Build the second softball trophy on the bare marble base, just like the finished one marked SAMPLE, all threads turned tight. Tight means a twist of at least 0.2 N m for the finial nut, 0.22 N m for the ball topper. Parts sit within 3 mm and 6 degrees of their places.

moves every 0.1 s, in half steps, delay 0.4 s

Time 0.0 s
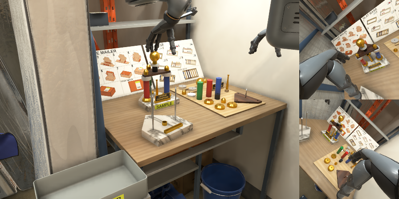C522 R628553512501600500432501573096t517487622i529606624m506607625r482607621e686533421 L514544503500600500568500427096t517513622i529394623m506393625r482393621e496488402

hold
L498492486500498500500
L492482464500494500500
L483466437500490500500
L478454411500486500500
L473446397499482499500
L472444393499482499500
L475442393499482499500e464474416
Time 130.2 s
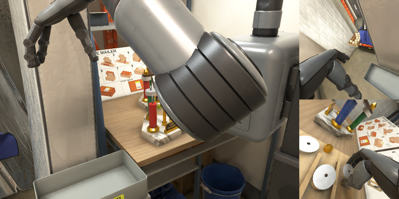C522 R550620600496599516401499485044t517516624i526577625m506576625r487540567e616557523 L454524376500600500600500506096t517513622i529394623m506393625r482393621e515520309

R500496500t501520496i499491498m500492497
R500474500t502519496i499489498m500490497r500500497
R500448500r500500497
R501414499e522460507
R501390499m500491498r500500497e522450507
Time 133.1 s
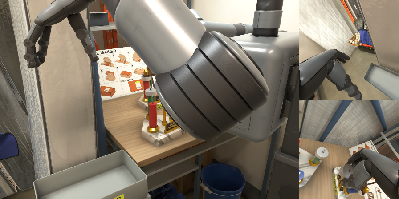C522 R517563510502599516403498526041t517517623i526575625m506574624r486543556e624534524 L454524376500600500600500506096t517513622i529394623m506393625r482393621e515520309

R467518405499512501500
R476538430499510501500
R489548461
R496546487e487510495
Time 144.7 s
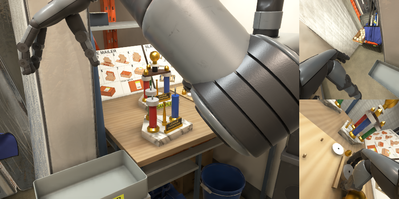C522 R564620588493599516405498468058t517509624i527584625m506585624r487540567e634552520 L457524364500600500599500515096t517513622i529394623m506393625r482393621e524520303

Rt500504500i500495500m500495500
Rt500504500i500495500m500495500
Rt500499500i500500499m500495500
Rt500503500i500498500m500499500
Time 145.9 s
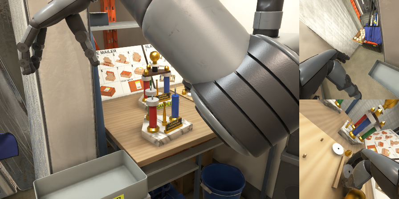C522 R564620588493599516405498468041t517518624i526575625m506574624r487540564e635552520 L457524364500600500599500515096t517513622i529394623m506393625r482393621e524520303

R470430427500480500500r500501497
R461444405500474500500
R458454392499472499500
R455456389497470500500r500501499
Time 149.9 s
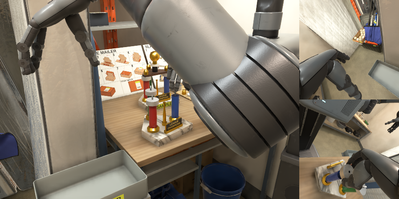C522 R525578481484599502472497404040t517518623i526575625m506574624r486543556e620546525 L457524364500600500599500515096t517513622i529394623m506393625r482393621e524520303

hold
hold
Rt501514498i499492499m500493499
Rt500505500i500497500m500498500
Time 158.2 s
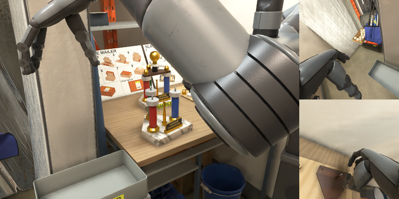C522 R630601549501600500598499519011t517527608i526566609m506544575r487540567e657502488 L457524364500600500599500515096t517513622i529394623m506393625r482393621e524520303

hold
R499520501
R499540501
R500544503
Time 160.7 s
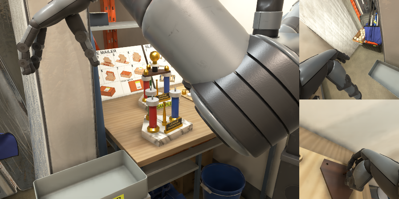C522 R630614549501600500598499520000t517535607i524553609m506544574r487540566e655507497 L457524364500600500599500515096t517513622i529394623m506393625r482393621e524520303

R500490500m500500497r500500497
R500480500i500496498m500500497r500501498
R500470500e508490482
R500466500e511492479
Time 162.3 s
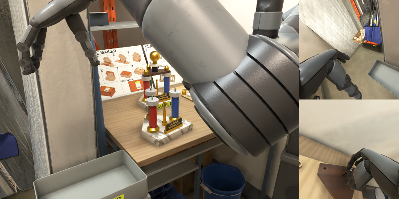C522 R630600549501600500598499520000t516536607i524552609m506545564r486543557e657503490 L457524364500600500599500515096t517513622i529394623m506393625r482393621e524520303

R496372501500496500500
R483386499500486500500
R469404496499472499500
R448426494500454500500
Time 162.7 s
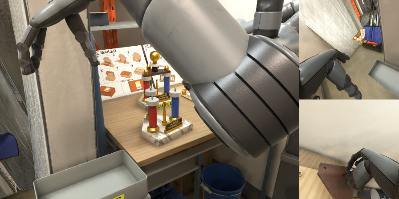C522 R630575549501600501598499520000t516536607i524552609m506545564r486543557e661499477 L457524364500600500599500515096t517513622i529394623m506393625r482393621e524520303

R428448493500438500500
R413468491501424499500
R403480489501414499500e513522502
R404486490501414501500e511522503
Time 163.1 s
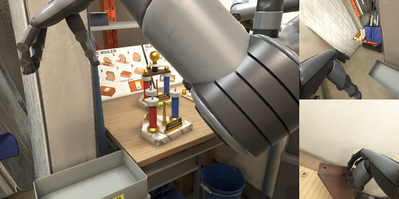C522 R625548548501600501594499535000t516536607i524552609m506545564r486543557e663499472 L457524364500600500599500515096t517513622i529394623m506393625r482393621e524520303

R405488492500418503500e498492489
R405488492499416501500e489474483
R400488489500412500500e494488497
R397486486503408503500e503522530
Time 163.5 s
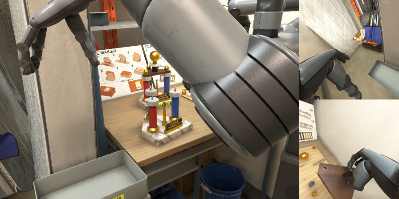C522 R606542546501600502559498581000t516536607i524552609m506545564r486543557e665502471 L457524364500600500599500515096t517513622i529394623m506393625r482393621e524520303

R397486486501406504500
R400486483500408503500
R405486476501408501500
R408486465501406501500
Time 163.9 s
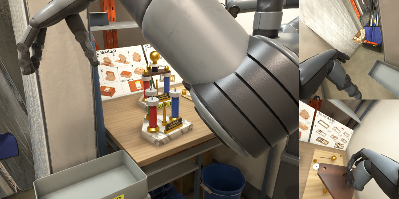C522 R585539544501600503499497600000t516536607i524552609m506545564r486543557e664500470 L457524364500600500599500515096t517513622i529394623m506393625r482393621e524520303

R413486458499408501500
R417486451499408501500
R423486446499408501500
R429486438497408503500
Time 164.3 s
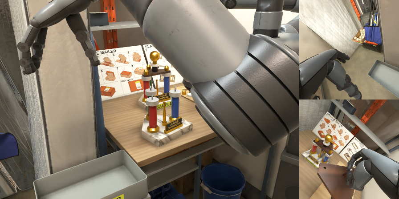C522 R564536539498600504435496576000t516536607i524552609m506545564r486543557e663506482 L457524364500600500599500515096t517513622i529394623m506393625r482393621e524520303

R432486429497408503500
R435486421499406501500
R441486416499408501500
R443486414499408501500
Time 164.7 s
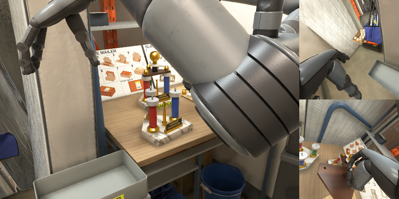C522 R546533528497600502401497517000t516536607i524552609m506545564r486543557e656509497 L457524364500600500599500515096t517513622i529394623m506393625r482393621e524520303

R444486413499408501500
R443486411497408500500e368508548
R444486410497408500500
R444488410499410501500
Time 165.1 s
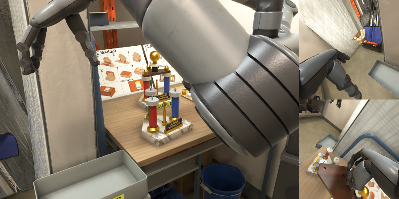C522 R534530513496600499410496457000t516536607i524552609m506545564r486543557e639511513 L457524364500600500599500515096t517513622i529394623m506393625r482393621e524520303

R444490413499412501500
R452506424500422500500e366504485
R460528436500434500500e396508479
R474558454500454500500e431524487
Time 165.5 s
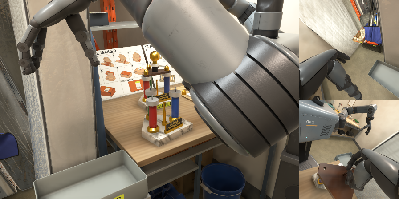C522 R520527491497600495466495406000t516536607i524552609m506545564r486543557e611513523 L457524364500600500599500515096t517513622i529394623m506393625r482393621e524520303

R484584471499472501500e463538499
R493606487499486501500e494544508
R497618497e509550513
R501602501501500501500e511544512
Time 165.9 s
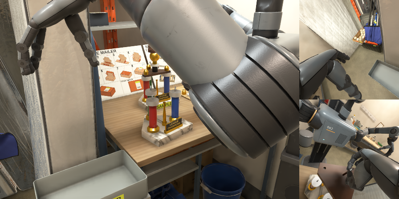C522 R511529477500600494516494401000t516536607i524552609m506545564r486543557e582515521 L457524364500600500599500515096t517513622i529394623m506393625r482393621e524520303

R500574500e510530507
R500542497
R501516499500500500500
hold
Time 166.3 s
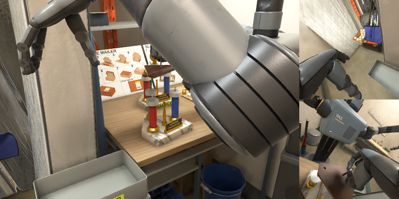C522 R509554473501600494530494405000t516536608i524552609m506545564r486543557e579524522 L457524364500600500599500515096t517513622i529394623m506393625r482393621e524520303

hold
R500506500499504501500
R500514500497510500500
R501518501496512498500
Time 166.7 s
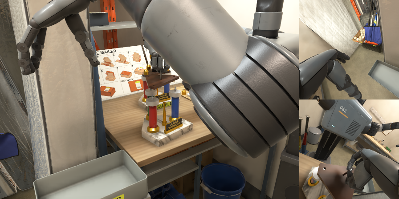C522 R509562473500600494530495405000t516536608i524552609m506545564r486543557e580529523 L457524364500600500599500515096t517513622i529394623m506393625r482393621e524520303

R501518501496512498500
R501518501497512500500
R500516500496512501500
R501510499t503507497
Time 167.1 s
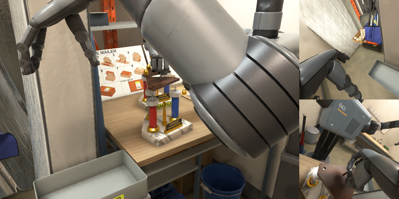C522 R509564473500600493525493404000t516536608i524552609m506545564r486543557e581530524 L457524364500600500599500515096t517513622i529394623m506393625r482393621e524520303

hold
hold
hold
R500504500
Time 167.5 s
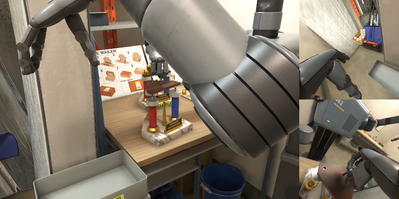C522 R509568473500599490517490402000t516536608i524552609m506545564r486543557e584532525 L457524364500600500599500515096t517513622i529394623m506393625r482393621e524520303

R500510500499498501500
R500512500
R500510500
R500508500
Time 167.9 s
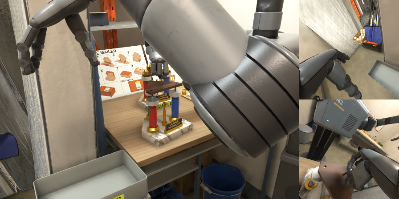C522 R509568473499599490517490402000t517536608i524552609m506545564r486543557e585532525 L457524364500600500599500515096t517513622i529394623m506393625r482393621e524520303

hold
hold
R500498500
R500490500
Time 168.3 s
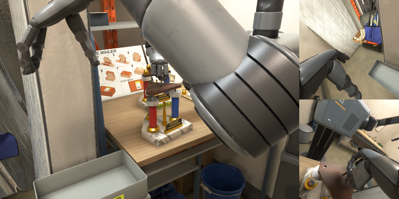C522 R509570473499599489518490402000t517536607i524552609m506545564r486543557e585533525 L457524364500600500599500515096t517513622i529394623m506393625r482393621e524520303

R500488500500496500500
R500492500501492501500
R500496500501490501500
R500498500500490500500
R500498500
hold
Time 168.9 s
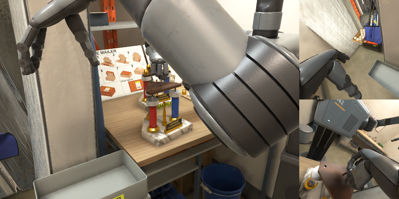C522 R509569473499599489519490402000t517536608i524552609m506545564r486543557e584533525 L457524364500600500599500515096t517513622i529394623m506393625r482393621e524520303

hold
hold
R500504500
R500510500
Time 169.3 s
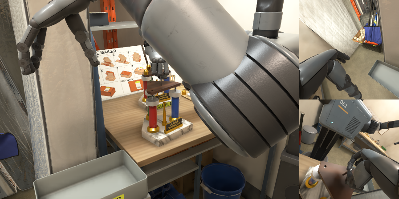C522 R509568473499599489525490404000t517536608i524552609m506545564r486543557e582533524 L457524364500600500599500515096t517513622i529394623m506393625r482393621e524520303

R500514500e500498500
R500512500
hold
hold
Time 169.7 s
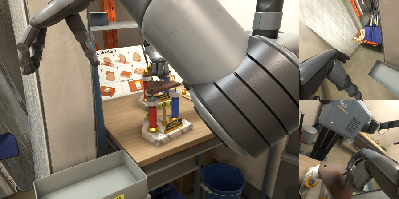C522 R509568473499599489525490404000t517536608i524552609m506545564r486543557e582534524 L457524364500600500599500515096t517513622i529394623m506393625r482393621e524520303

hold
R501502499501500501500
R500506500
R500508500
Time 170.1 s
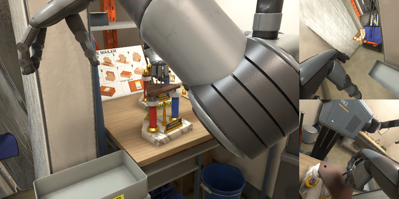C522 R508571473499599489525490404000t517536608i524552609m506545564r486543557e582534524 L457524364500600500599500515096t517513622i529394623m506393625r482393621e523521303

R500510500
R500510500
R500510500
R501510499
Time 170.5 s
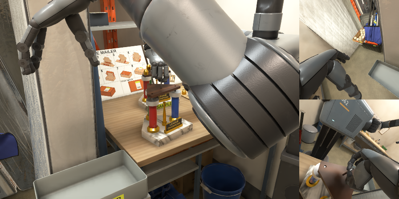C522 R509572473499600490525491404000t517536608i524552609m506545564r486543557e583534525 L457524364500600500599500515096t517513622i529394623m506393625r482393621e523521303

R503510500
R501506501
hold
hold
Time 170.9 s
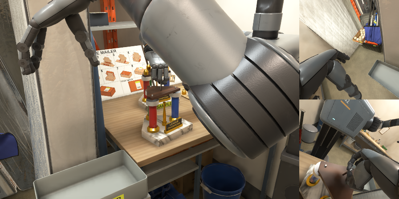C522 R508574473499599490525491404000t517536608i524552609m506545564r486543557e583535525 L457524364500600500599500515096t517513622i529394623m506393625r482393621e523521303

Rt502506498i499493496
Rt501502500i500498499
Rt500499500i500501500
Rt500498500
Rt500498500i500502500
Rt500497500i500503500
Rt500495500i501508500m500500502r500499501
Rt500492500i501511500m500499505r500499505
Rt500495500m500498507
